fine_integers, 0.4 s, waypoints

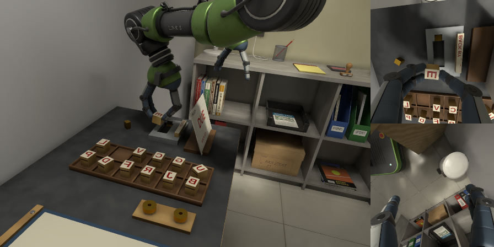R 612 -221 125, 0 0 -100, 100 0 0, 126, tips 0 -75 146, 12 74 147, -12 74 147. L 543 197 73, 14 0 -99, -91 -39 -13, 23, tips 0 20 145, 12 -20 147, -12 -20 147. Base. Camera 39 607 363, 63 -64 -44, -69 -72 8
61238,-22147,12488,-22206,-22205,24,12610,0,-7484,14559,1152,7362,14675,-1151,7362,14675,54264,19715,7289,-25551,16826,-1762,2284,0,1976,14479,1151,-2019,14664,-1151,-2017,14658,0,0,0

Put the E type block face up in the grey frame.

61327,-22162,12431,-22209,-22208,15,12610,0,-7483,14560,1152,7360,14675,-1151,7360,14675,53613,18443,6543,-27413,15266,-33,822,0,782,14050,1152,-967,14362,-1151,-971,14358,-20,2,0
